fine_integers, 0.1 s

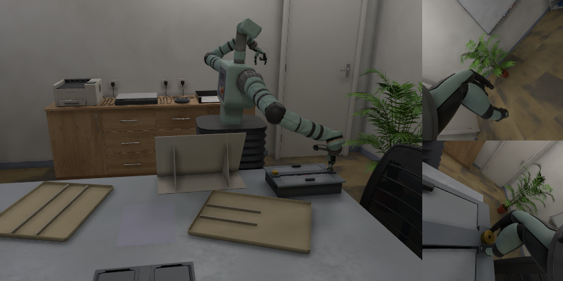R 378 -468 90, 0 0 -100, 54 84 0, 17, tips 13 18 104, 13 60 105, 5 36 62. L 261 462 489, 0 0 -100, -100 0 0, 34, tips 12 -7 105, 12 -72 105, 5 -37 62. Base. Camera -380 -1950 742, 12 94 -31, 99 -12 0
37808,-46831,9028,-8809,-30152,-59,1717,1273,1848,10430,1287,6018,10507,513,3632,6223,26148,46203,48896,22133,-22242,22,3418,1236,-736,10462,1220,-7172,10534,519,-3657,6202,0,0,0

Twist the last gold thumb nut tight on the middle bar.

37747,-46866,9065,-9021,-30124,-18,1241,1271,2181,10430,1287,5623,10507,511,3638,6239,26143,46205,48897,22131,-22240,27,3412,1230,-676,10463,1223,-7243,10529,521,-3656,6154,-10,0,-5
